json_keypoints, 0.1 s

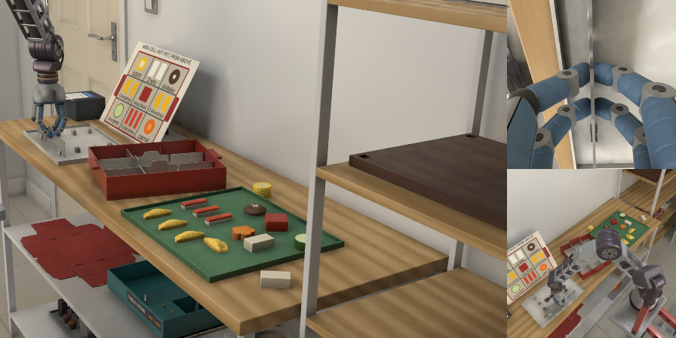R 680 350 51, 0 0 -100, 100 -5 0, 0, tips 18 -5 146, 18 7 146, -18 7 146, -18 -5 146. Base. Camera -39 -1715 657, 55 78 -31, 82 -57 4
{"arm": {"points": [680.4, 349.7, 170.5, 670.3, 350.7, 50.5, 690.2, 349.6, 50.5], "thumb": [18.4, -5.4, 145.7], "index": [18.4, 7.0, 145.7], "middle": [-18.4, 7.1, 145.9], "ring": [-18.4, -5.3, 146.0]}, "base": [0.0, 0.0, 0.000]}

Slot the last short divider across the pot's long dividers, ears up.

{"arm": {"points": [680.4, 349.7, 185.5, 670.3, 350.7, 65.5, 690.2, 349.6, 65.5], "thumb": [18.4, 23.2, 126.4], "index": [18.4, -32.9, 115.3], "middle": [-18.4, -33.8, 114.8], "ring": [-18.4, 34.7, 115.0]}}
